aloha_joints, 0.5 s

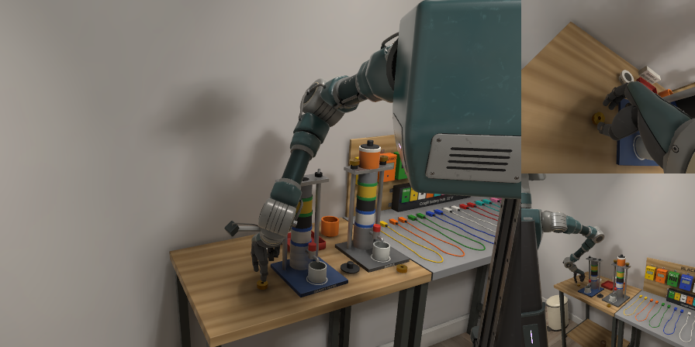R joints 64 55 -124 106 -155 76 -30, 383 -319 48, 0 1 -100, 43 -90 -1, 35, tips 15 22 125, 24 72 126, 6 72 125, -10 40 66, -21 39 60. Torso joints 857. Base. Camera 169 578 595, 22 -93 -29, -97 -23 -1
[1.124, 0.961, -2.164, 1.853, -2.702, 1.327, -0.519, 0.36, 0.015, 0.022, 0.125, 0.024, 0.072, 0.126, 0.006, 0.072, 0.125, -0.010, 0.040, 0.066, -0.021, 0.039, 0.060, 0.857, 0.000, 0.000, 0.000]

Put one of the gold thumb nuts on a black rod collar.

[1.107, 0.952, -2.164, 1.832, -2.710, 1.313, -0.511, 0.37, 0.015, 0.022, 0.125, 0.024, 0.072, 0.125, 0.006, 0.073, 0.125, -0.010, 0.040, 0.066, -0.021, 0.039, 0.060, 0.857, 0.000, 0.000, 0.000]
